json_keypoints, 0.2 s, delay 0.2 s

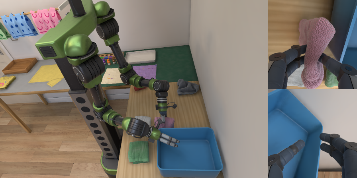R 467 -388 201, 88 -19 -43, 23 -63 74, 30, tips 0 -24 146, 12 23 147, -12 23 146. L 413 -182 120, 0 -11 -99, -1 -99 11, 7, tips 0 13 144, 12 -12 146, -12 -11 145. Base. Camera 446 -897 1062, -18 73 -66, 98 9 -17
{"right": {"points": [361.2, -364.9, 253.2, 461.3, -372.0, 182.9, 472.6, -403.4, 219.7], "thumb": [0.0, -24.0, 145.6], "index": [11.5, 22.8, 146.6], "middle": [-11.5, 22.7, 146.3]}, "left": {"points": [413.0, -168.8, 239.8, 413.2, -195.4, 121.9, 413.3, -168.4, 119.0], "thumb": [0.0, 12.6, 144.0], "index": [11.5, -11.9, 145.6], "middle": [-11.5, -11.5, 145.5]}, "base": [0.0, 0.0, 0.000]}

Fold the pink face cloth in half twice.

{"right": {"points": [361.1, -364.8, 253.2, 461.2, -372.0, 183.0, 472.4, -403.3, 219.6], "thumb": [0.0, -24.0, 145.7], "index": [11.5, 23.1, 146.6], "middle": [-11.5, 23.1, 146.4]}, "left": {"points": [410.8, -165.4, 225.2, 411.6, -191.4, 107.6, 411.2, -171.6, 104.9], "thumb": [0.0, 4.6, 140.9], "index": [11.5, -6.2, 143.6], "middle": [-11.5, -5.8, 143.5]}, "base": [-0.1, -0.3, 0.000]}
